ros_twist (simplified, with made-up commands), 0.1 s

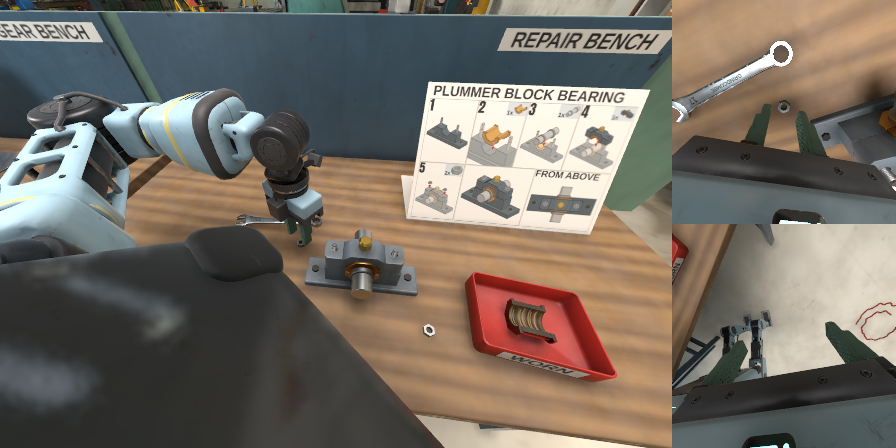R 310 -381 255, 0 0 -100, 0 -100 0, 110. L 346 341 39, 0 -1 -100, 9 -100 1, 36. Base. Head 46 47. Camera 185 58 404, 47 50 -73, 72 -69 0

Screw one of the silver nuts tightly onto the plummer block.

right_twist: {linear: {x: 0.000, y: 0.000, z: 0.000}, angular: {x: 0.00, y: 0.00, z: 0.00}}
right_gripper: {position: 0.110}
left_twist: {linear: {x: 0.001, y: 0.000, z: -0.045}, angular: {x: 0.00, y: 0.00, z: 0.00}}
left_gripper: {position: 0.031}
cmd_vel: {linear: {x: 0.000, y: 0.000}, angular: {z: 0.00}}
head: {pan: 0.00, tilt: 0.00}
